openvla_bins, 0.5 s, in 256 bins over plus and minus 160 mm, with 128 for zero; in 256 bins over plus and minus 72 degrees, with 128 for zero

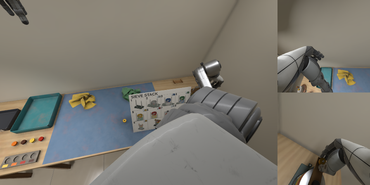R 545 -48 799, -1 61 79, 99 -8 8, 21, tips 16 32 134, 25 69 135, 7 70 135, -11 66 131. L -396 -266 353, 0 62 78, 69 57 -45, 104, tips 9 10 133, 25 -112 135, 6 -113 135, -11 -113 131. Base. Head -43 52. Camera 783, 0 -62 -79

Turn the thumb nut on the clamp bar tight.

128 128 128 128 136 138 68 128 122 129 128 132 129 128 131 128 128 132 128 128 128 128 128 128 128 255 128 128 128 128 128 128 128 128 128 128 128 128 128 128 128 128 128
